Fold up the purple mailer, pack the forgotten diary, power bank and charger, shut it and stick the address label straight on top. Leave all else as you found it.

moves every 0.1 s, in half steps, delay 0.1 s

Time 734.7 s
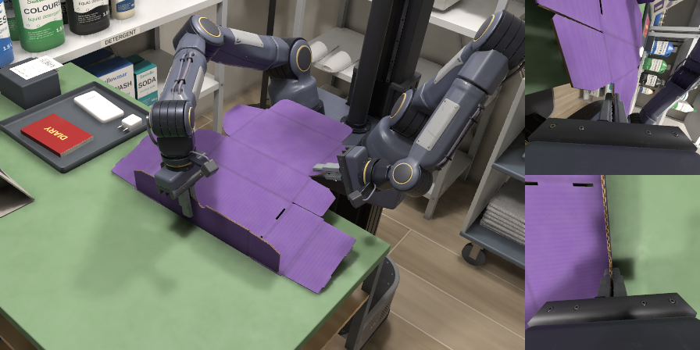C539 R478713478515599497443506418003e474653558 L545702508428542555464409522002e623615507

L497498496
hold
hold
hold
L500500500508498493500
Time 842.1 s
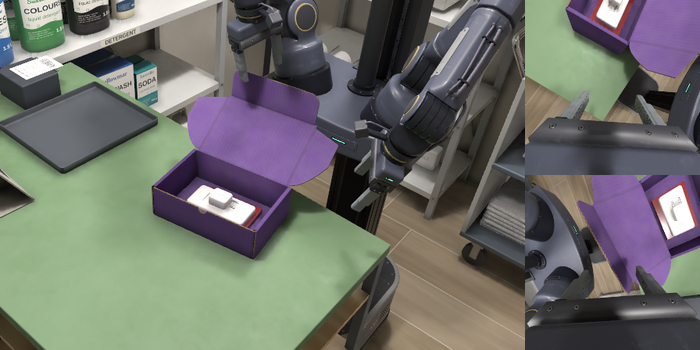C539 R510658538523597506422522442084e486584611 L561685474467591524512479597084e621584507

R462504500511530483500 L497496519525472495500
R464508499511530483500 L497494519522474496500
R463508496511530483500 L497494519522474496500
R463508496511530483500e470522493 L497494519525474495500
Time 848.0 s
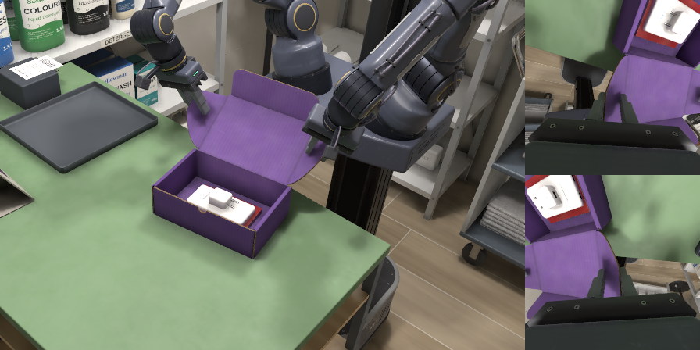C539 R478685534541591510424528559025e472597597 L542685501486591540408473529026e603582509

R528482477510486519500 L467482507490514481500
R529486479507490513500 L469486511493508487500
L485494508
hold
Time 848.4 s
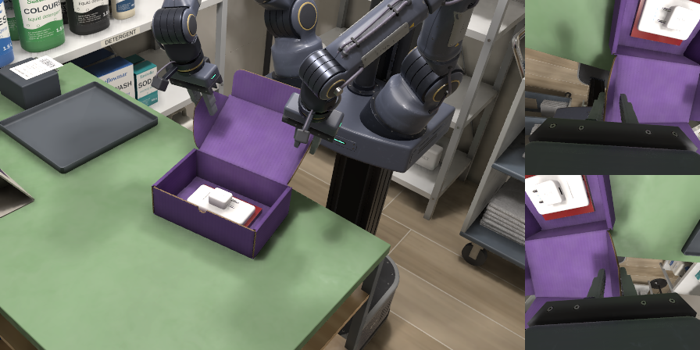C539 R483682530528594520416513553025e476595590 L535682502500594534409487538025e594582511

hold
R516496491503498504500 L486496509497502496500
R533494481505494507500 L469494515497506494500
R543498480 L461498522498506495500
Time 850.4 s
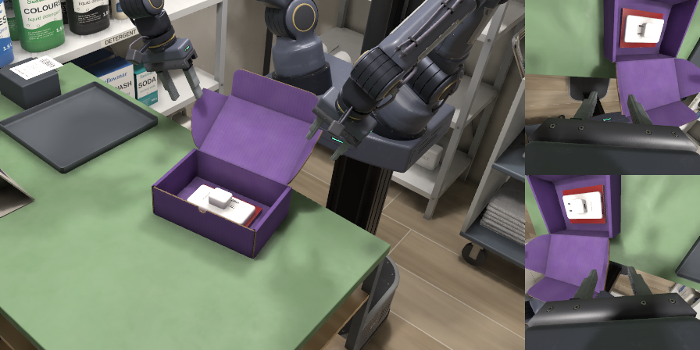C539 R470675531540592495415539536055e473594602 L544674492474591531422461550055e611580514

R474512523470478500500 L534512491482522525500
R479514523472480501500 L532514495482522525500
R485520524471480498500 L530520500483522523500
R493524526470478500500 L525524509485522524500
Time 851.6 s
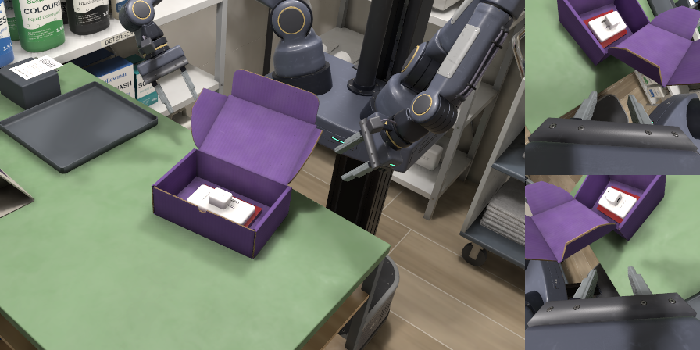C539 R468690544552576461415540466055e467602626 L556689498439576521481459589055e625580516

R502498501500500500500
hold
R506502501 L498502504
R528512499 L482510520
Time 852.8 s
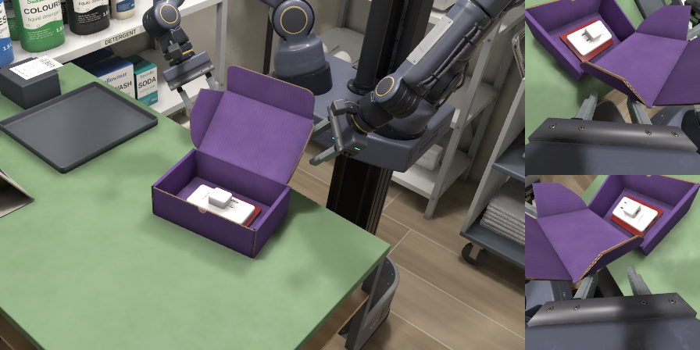C539 R483685534552576461415540465053e469599622 L538686505439576521482461590053e620581513

R490462447494492503500 L464462458494508503500
R486472441491488509500 L462470452489512503500
R483478439488484510500 L461478450486516504500
R486486436485480510500 L458486451484520505500
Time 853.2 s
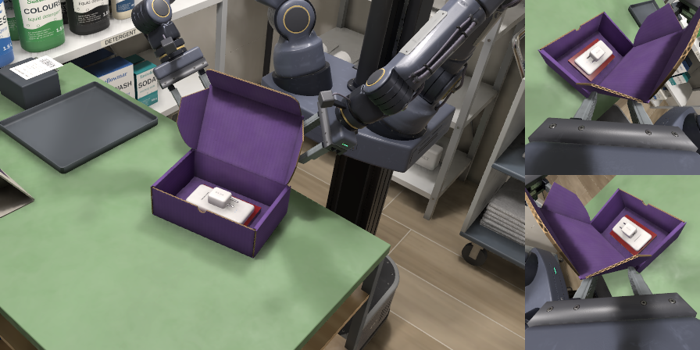C539 R480678522552576461417535456055e467601616 L530678495439576521490466593055e617580513

R491492441485480510500 L457492457483520507500
R496496461489486508500 L471496473488512505500
L491498491495504502500
R504498502
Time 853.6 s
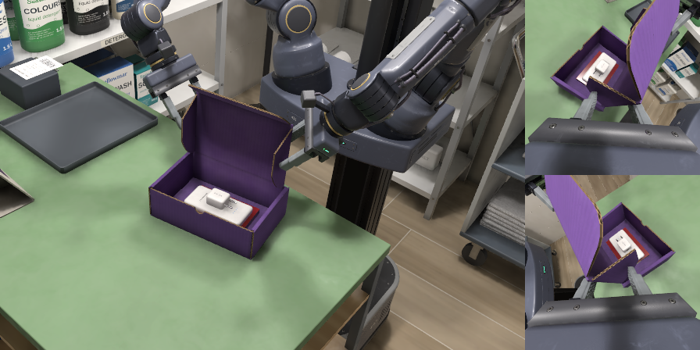C539 R478677511552576461421526444055e462606607 L523677488439576521502474597056e612583507

hold
hold
R491506475 L484506478501498503500
R477514449500498500500 L466514457501496503500
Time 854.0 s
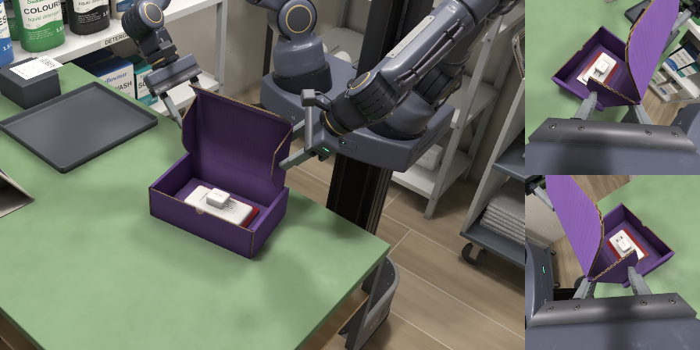C539 R478677512552576461421525444055e462606607 L523677488439576521502475597056e612583507

R474526438 L463528446
R474534443 L468536449
R478540452 L476542456
R481542458 L480542460
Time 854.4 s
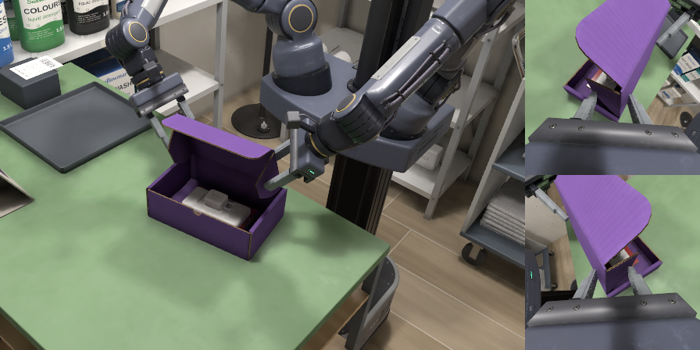C539 R471683499553576461422526444055e458614596 L515683476438576520501474597056e604589499

R490528476 L490528476
R498510492
L502500501497498501500
hold
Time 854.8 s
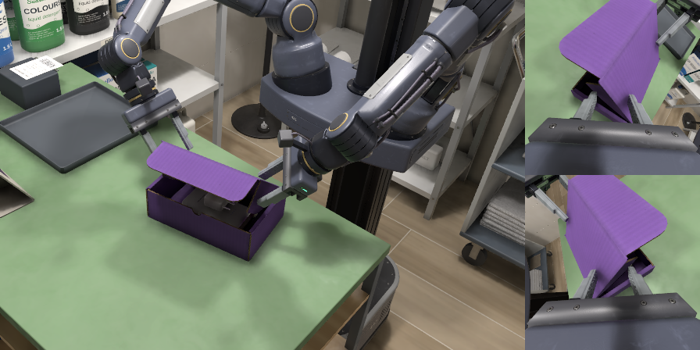C539 R469688494553576461422526444056e457620590 L513688472438575520500474597056e600594493

hold
R498500495 L529468493493510492530
R495498488 L552436483487520486500
R496498491 L546416473484522483500
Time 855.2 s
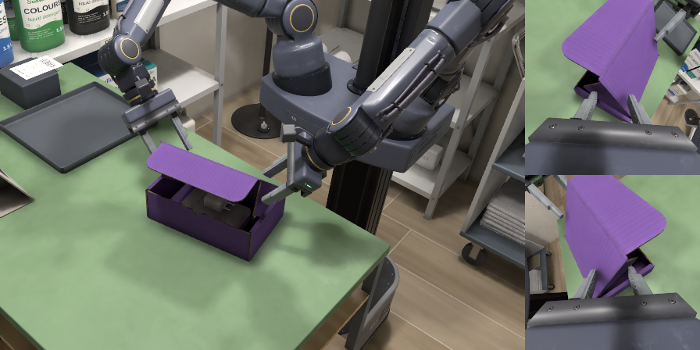C539 R469688493553576461422526444056e457620589 L517684470441578520504478597055e601592495

L526412464484522483500
L497412462484524483500e470492518
L471422469485524481500
L441450491485524481500
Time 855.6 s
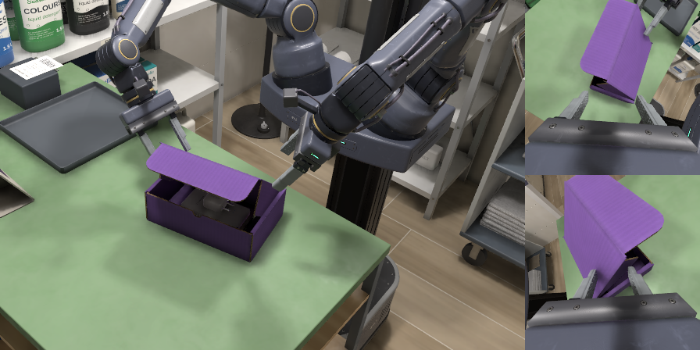C539 R468688493553576461421526444056e457621588 L520666463455587519518488598086e601587502

L419478511484522483500
L409494522484522483500
L405498524484522483500
L410504525483522484500
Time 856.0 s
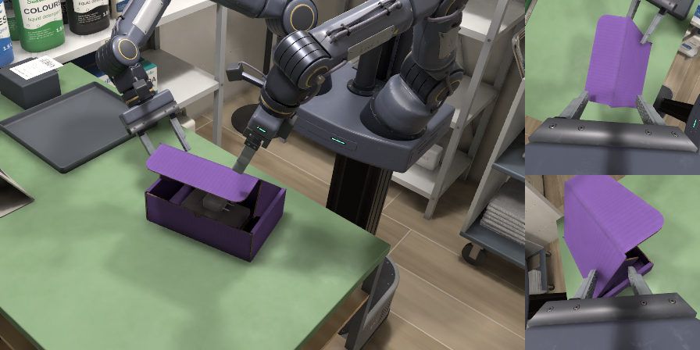C539 R468688492553576461422526444056e457621588 L502661465471594516534495594086e584591502

L414512525485522485500
L435540520490514490500
L458570514496506495500
L482574508
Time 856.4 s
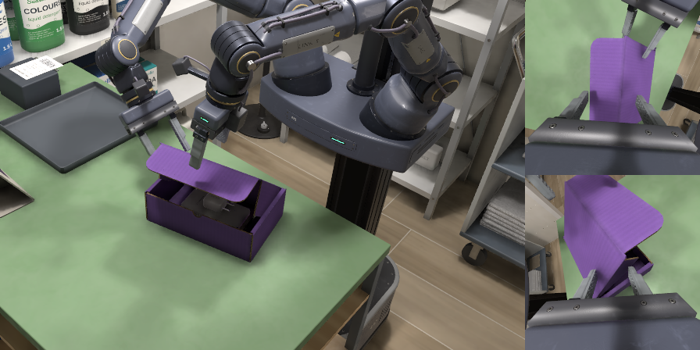C539 R468688493553576461422526444056e457621588 L486665469481598510545499589086e565601504

L494560503499500502500
L499534502
hold
hold
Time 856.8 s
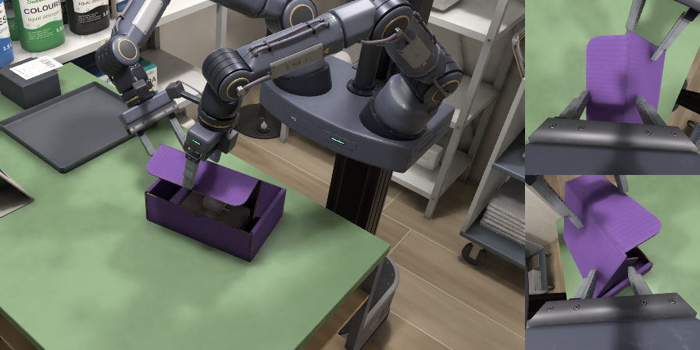C539 R468688492553576461421526444056e457621588 L483678470482598509546500589086e561604502

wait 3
R504498500 L506498501
R507498499
hold
R504500500
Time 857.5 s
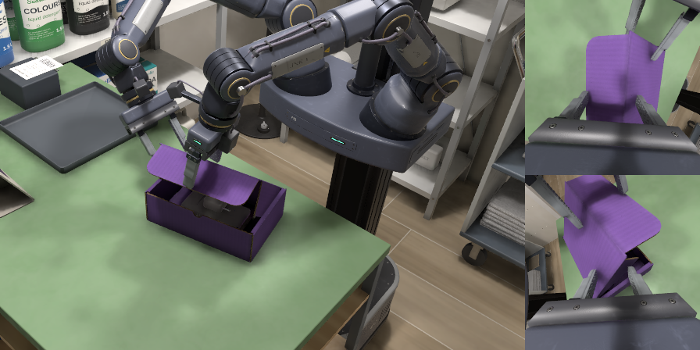C539 R468688492552576461421526444055e457621588 L483678470481598509546500589086e562604502

hold
R501496503500502500500
R485476515504514502500
R472456531510526503500
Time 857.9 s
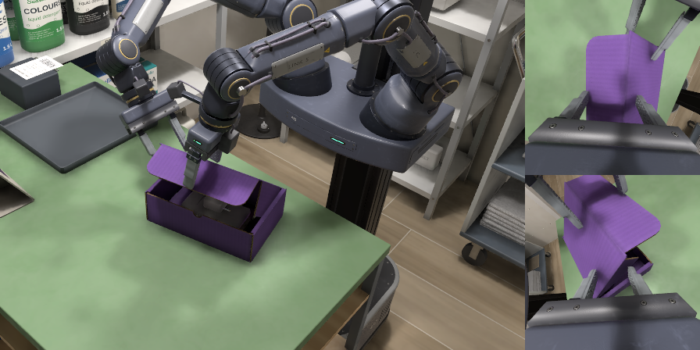C539 R468688493552576460420526445055e457620589 L483678470481598510546500589086e562604502

R478456550512532504500
R496476563511534501500
R510492571511534501500
R520502574511534501500
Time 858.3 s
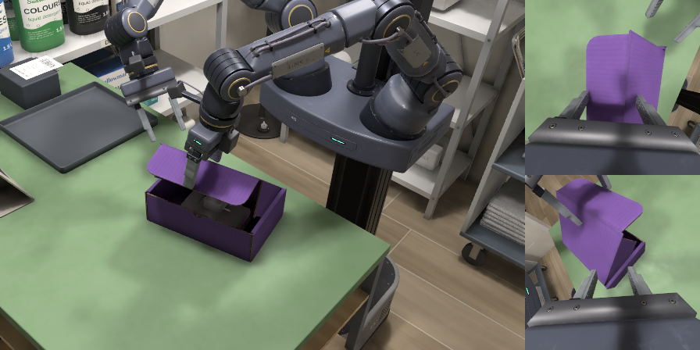C539 R464681504540580455409528469055e462608599 L484678470481598509546500589086e562604502

R530508568510532503500
R538516561512532502500 L502500501
R550524542512532502500
R558534519512532502500
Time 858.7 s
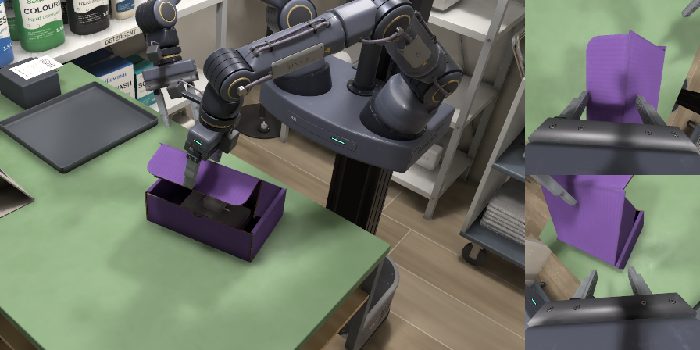C539 R471684518527584454404528494055e471596610 L484678470482598509546500589086e562604502

R563538497512532502500
R560538485510532503500
R560538480510534503500
R561540478511534501500
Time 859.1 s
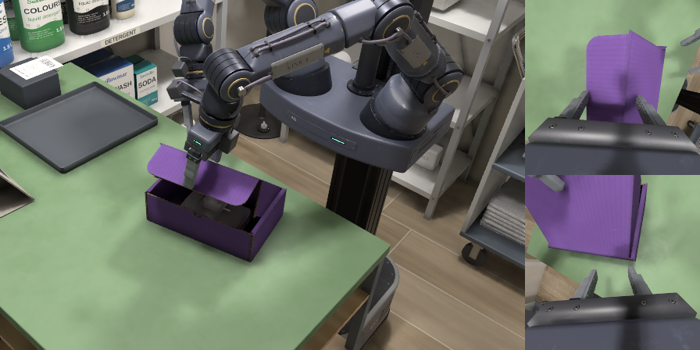C539 R483692517514589456405525520055e479589604 L483678470482598510546500589086e562604502

R560544473511528501500
R555548466508522502500 L504500502
R544552456504514502500 L512514511500496500500
R534552453 L520528522500492500500
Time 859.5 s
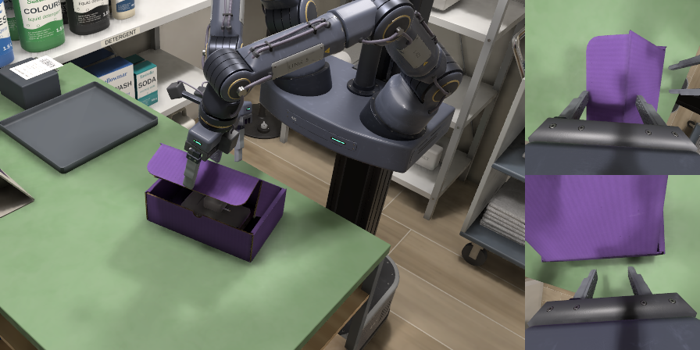C539 R494701511506591460411523538055e490587585 L483678470481598510546500589086e562604502

R520532470 L521532529
R507510490500500500500 L519530533
L518532534
L514532528501498498500
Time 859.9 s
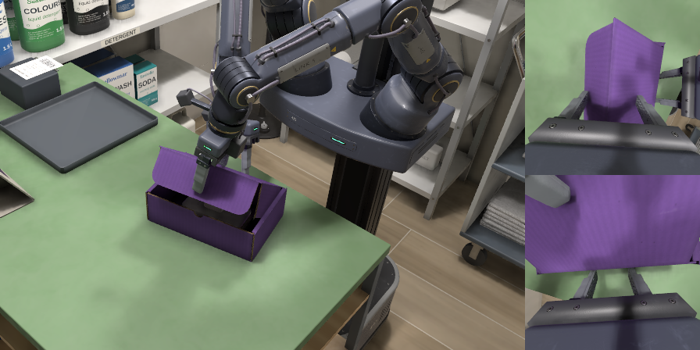C539 R498709505505592461412522541055e494590573 L487685476481598509543500590086e564601504

L512530520
L508524511
L503522504
L498522495
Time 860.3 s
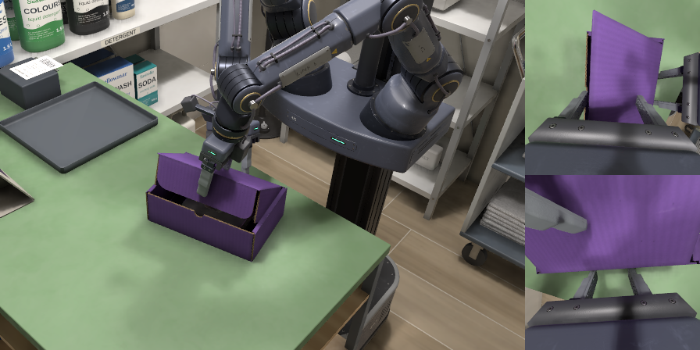C539 R499709505505592461411522541055e494591573 L489690479481598509542500591087e565600504

L498522492
L497522489
L497520489
R502498501 L497520489
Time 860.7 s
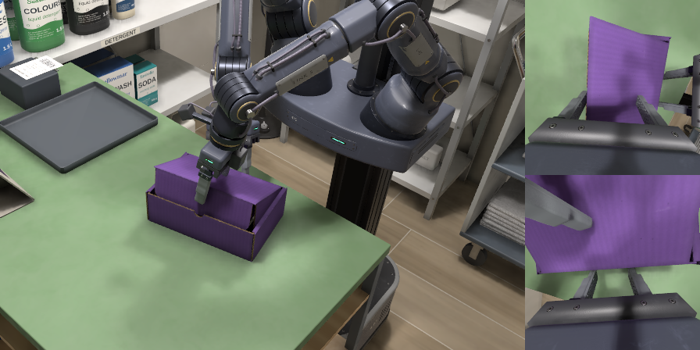C539 R498709505505592460411522541055e494591573 L488693477482598510542498591088e563603503

R502498501
hold
hold
L499504497
hold
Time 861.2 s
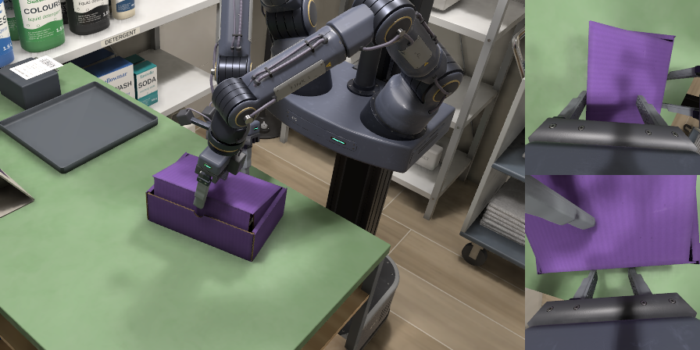C539 R498709505505592460411522541055e494591573 L488695476482598511542498591088e562605502

hold
R499498502
hold
hold
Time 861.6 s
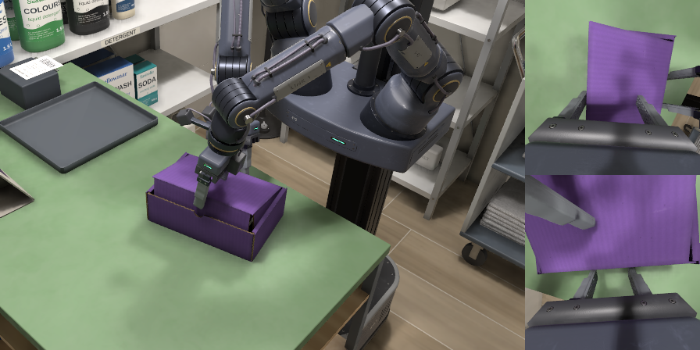C539 R498709505505592460411522541055e494591573 L488695476482598511542498591088e562605502

L499504497496500503500
hold
L498486492
L493456483496498503500
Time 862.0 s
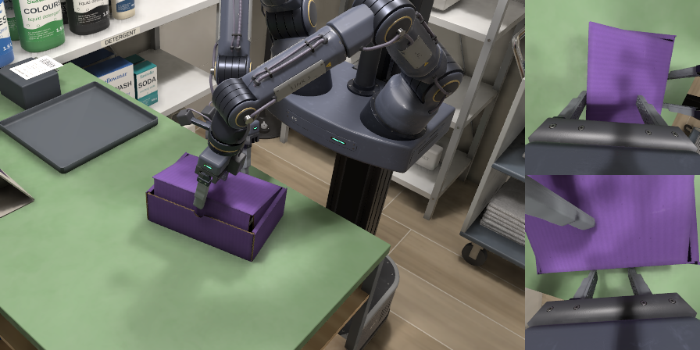C539 R498708505505592460411522541055e493590573 L488695476482598511542498591088e562605502

R502500501 L487446466
L479460446497496501500
L477496440
L483528455
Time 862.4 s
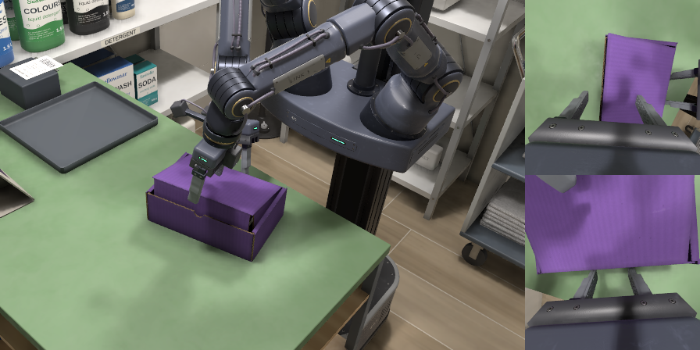C539 R498709505505592460411522541055e493591573 L485687471481598509541500591086e561606501

R499480506501492503500 L490544472
R494444515501478507500 L498546487
R490420524501468512500 L501542498
R490414527501466512500 L502536501
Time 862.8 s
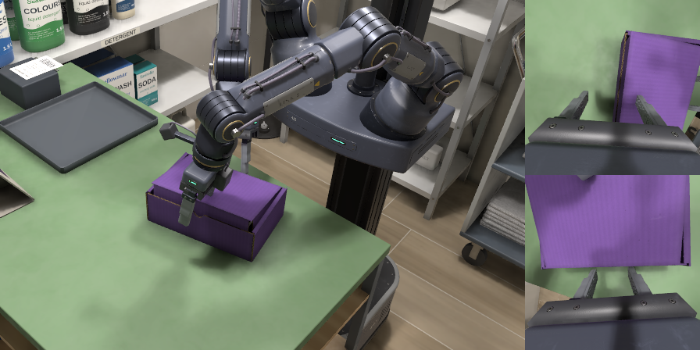C539 R498706505505592461409521537055e492588579 L482694462481598509540499592086e557615497

R485416524502466513500 L502526501
R471420521502466513500 L502512501
R455434517502464510500 L504478502
R433448514502464510500 L510436503
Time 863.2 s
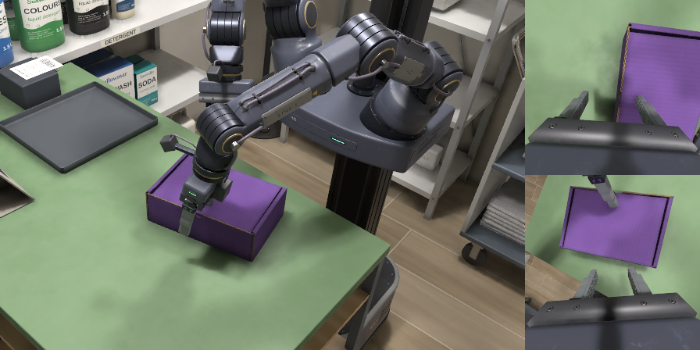C539 R493685511507593463401511510055e490584595 L482700462481598509540500592086e556617496

R422462511502466513500 L530414507
R419472507502466513500 L563430513e552426517
R418476506501464512500 L589452516e568422516
R416476505501464512500 L599462519e577430516
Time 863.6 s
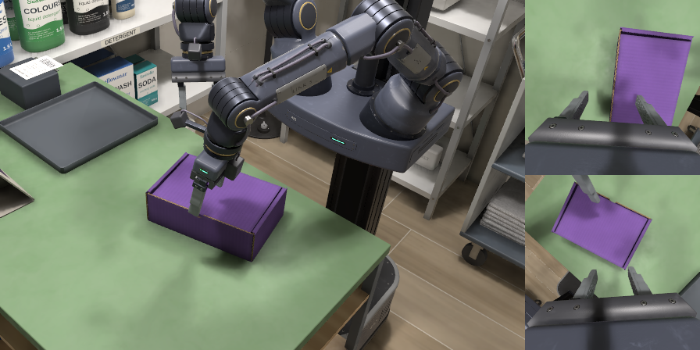C539 R477676513508594467401503483055e485585602 L489686463481598508540500592086e563606499

R432480505501472512500 L603466519
R470490505 L602468521
R495496502 L583474515
R504498500500500500500 L539488507
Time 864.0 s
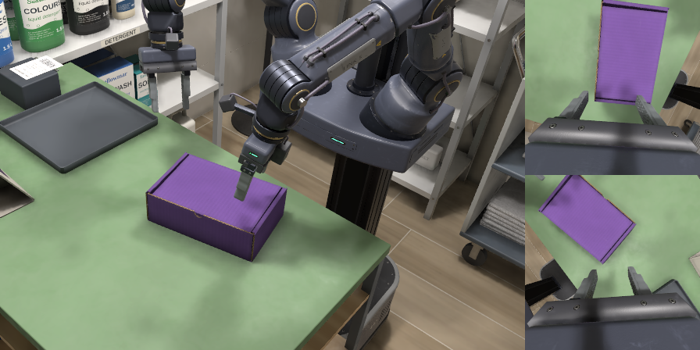C539 R463673514508595469407497464055e481588602 L510679467481598508540501592086e582591503

hold
hold
hold
hold
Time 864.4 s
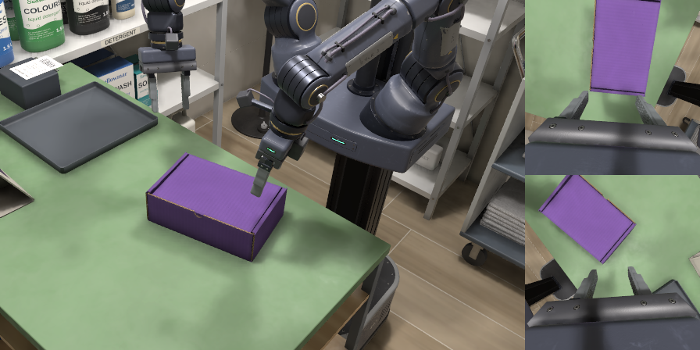C539 R463673514509595469407497464055e481588602 L514678467481598508540500592086e585589504

hold
L502498501
R504498502
hold
hold
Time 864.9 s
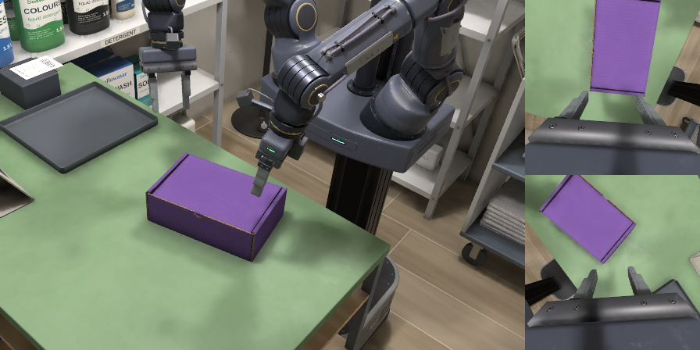C539 R464672514509595469407497464055e481588602 L514678467481598508540500592086e585589504

hold
B500496500
B500483500
B500470500
B500464500
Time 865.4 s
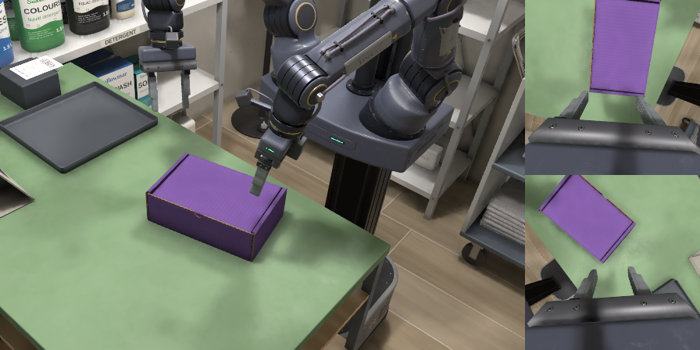C539 R463672515508595469407496464055e479588604 L513678468481598509540500592086e583589506

B500469499
B500483500
hold
hold
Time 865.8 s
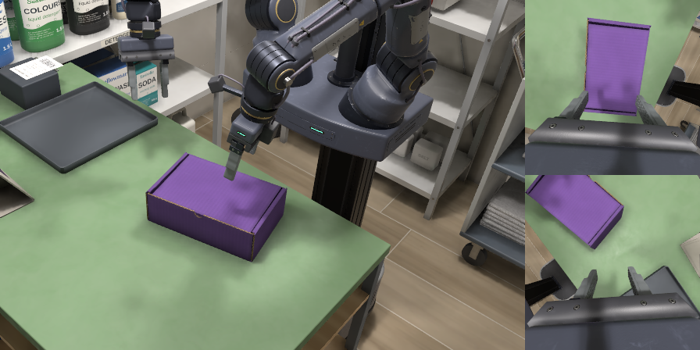C539 R451673524509594469406497465055e469588612 L501677478482598508540500592086e573589513

hold
hold
L497498505500500500500
hold
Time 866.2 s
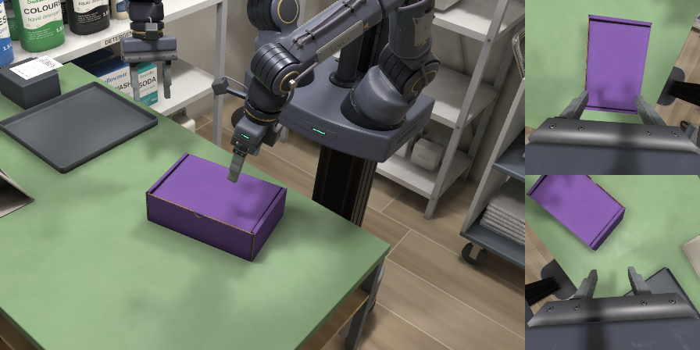C539 R452672523508595469407497465055e469588612 L503678477481598508540500592086e573589513

hold
R477502535497496510491 L526498482
R450506573494494520500 L548498465500502500500
R440506591492492523500 L558498459499504502500
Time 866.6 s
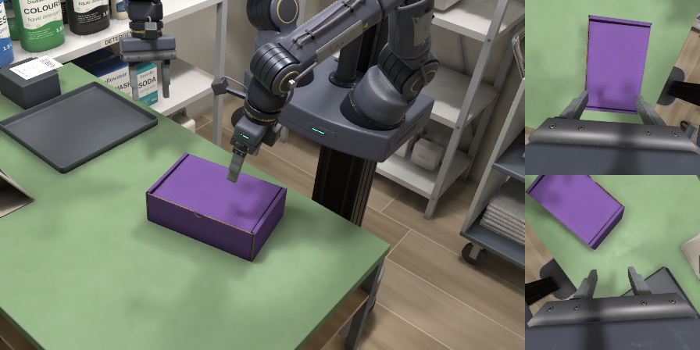C539 R450673526506595468407494463055e470587614 L504678475481598508540500592086e574589513

R441506586493492521500 L552498462
R440506583493492521500 L531498476
R441508584495492522500
R441506586495492522500
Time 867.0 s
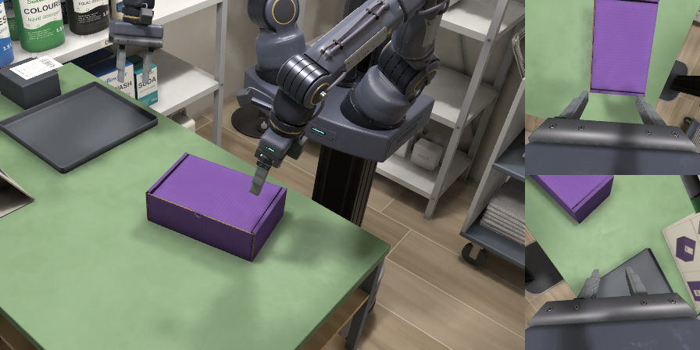C539 R438674542495593463411479459046e476584627 L514677468481598508541500591086e580589510

R441506586492492523500 L502498501
R441506586492494523500
R441506584495494522500
R441504586495492522500
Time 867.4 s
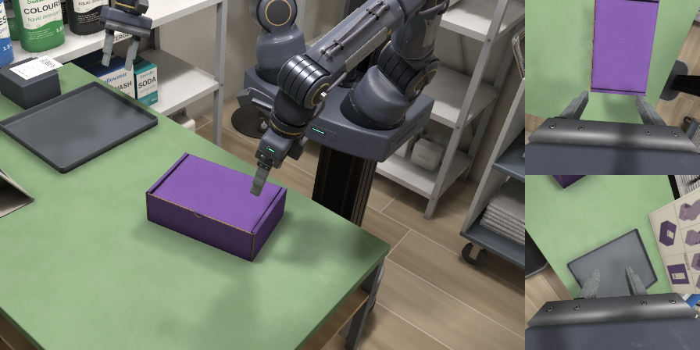C539 R424676563480588457419460456046e482582635 L514677467481598508541500591086e580589510

R441504584492490523500
R444504584492492523500
R444506584495492522500
R441508582495492522500
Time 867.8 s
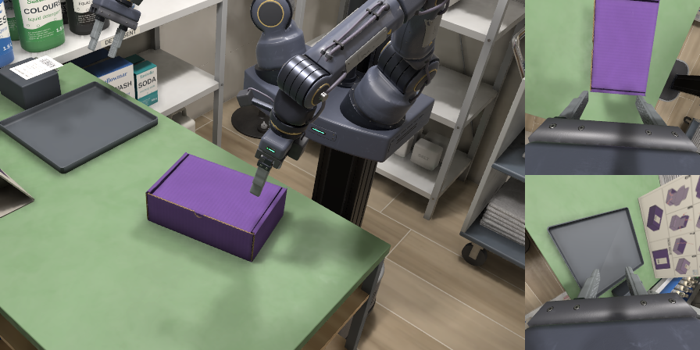C539 R411677581469581451430445454046e484582640 L514677467481598508541500591086e580589510

R439512581494490524500
R438520574492490523500e464540558
R438528565493492521500e459562589
R435534563493492521500e462588614
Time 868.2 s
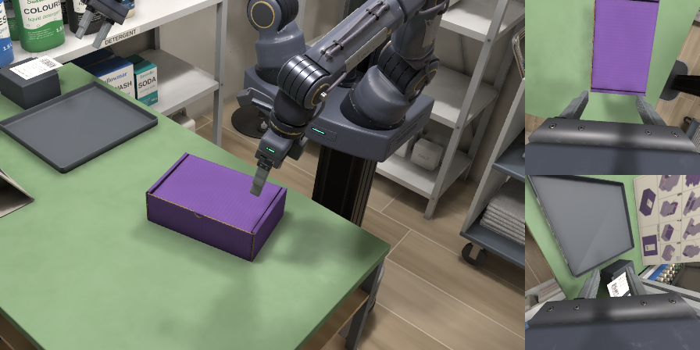C539 R397681598459573445443433453046e478587648 L514677467481598508541500591086e580589510

R433536562492492523500e468606619
R434538560492494523500e474616608
R438536553493494521500e480618589
R463522530498496512500e488576548
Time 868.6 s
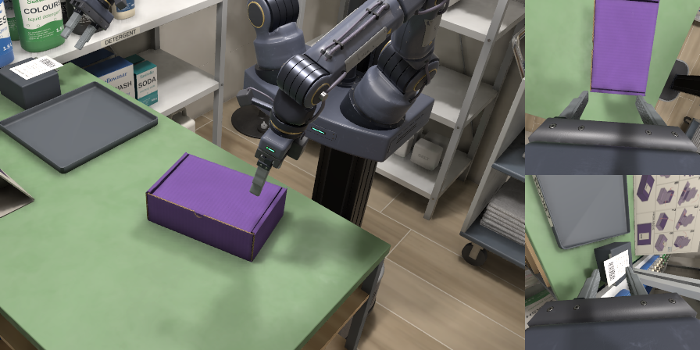C539 R382689611452562438458422454046e471609673 L514677467481598508541500591086e580589510

R487508511e495532518
Re499502502
R504498500 L504500500
R503500499 L504500502500500500460
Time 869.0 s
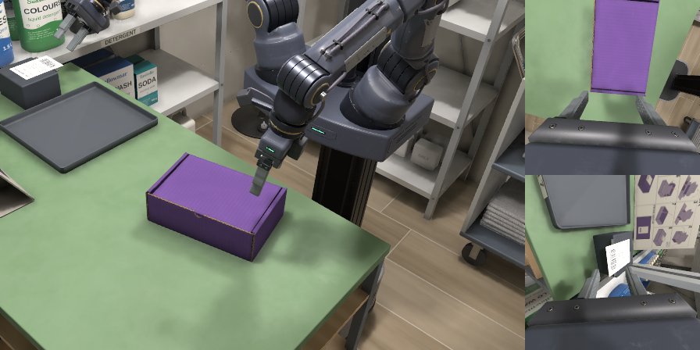C539 R377692615450559437463419454046e470619679 L514677467481598508541500591086e580589510

R491514486 L502498501500500500460
R478528468499502502500e470540497 L502498501500500500460
R474530464e467548498 L502500501500500500460
R480524469e472540494 L504500502500500500460
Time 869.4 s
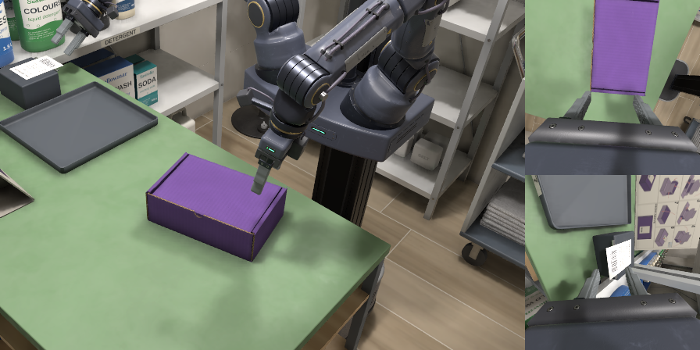C539 R374695612449559437463419454046e466623679 L514677467481598508541500591069e580589510

R485518476e477530492 L504498500500500500460
R488516480e479530493 L504498500500500500460
R490508488e487518495
Re493506496
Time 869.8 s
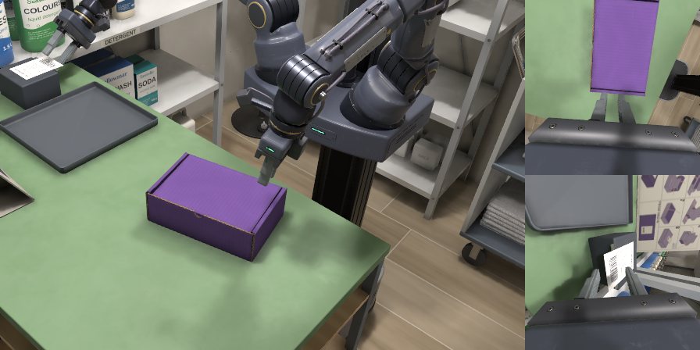C539 R370700607449559437463419454046e461631677 L514677467481598508541500591019e580589510

hold
hold
hold
hold
R504498500499500502460
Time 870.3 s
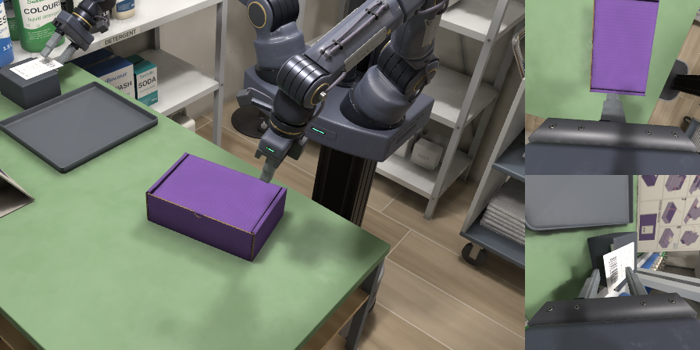C539 R369701606449559437463419454046e461631677 L514677467481598508541500591000e580589510

R504498500499500502460
R502498501500500500460
R502498501500500500460
hold
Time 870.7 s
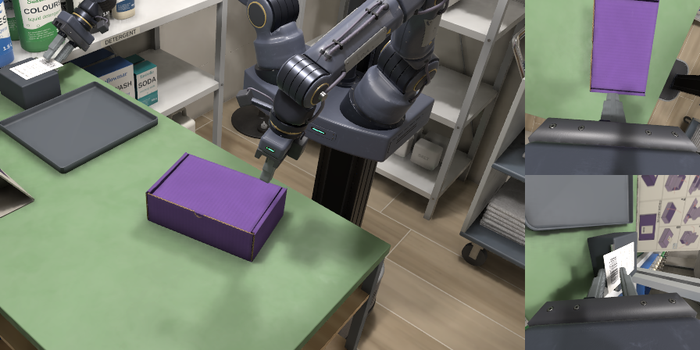C539 R369701606449558437463419455018e461632678 L514677467481598508541500591000e580589510

hold
R503502499
hold
R505488503
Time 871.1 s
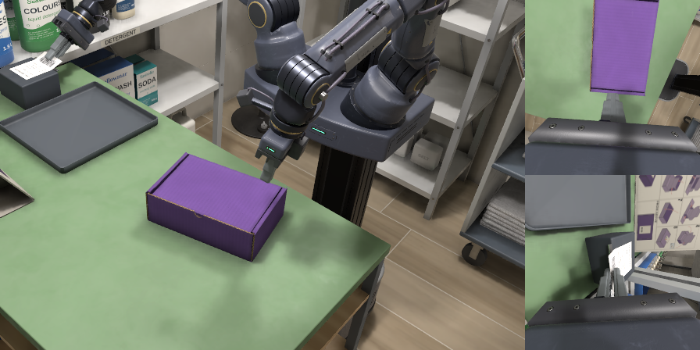C539 R369700606448557437464418455004e461632678 L514677467481598508541500591000e580589510

R510448507
R516414513e530436495
R516390508501500498500
R524402490501498498500
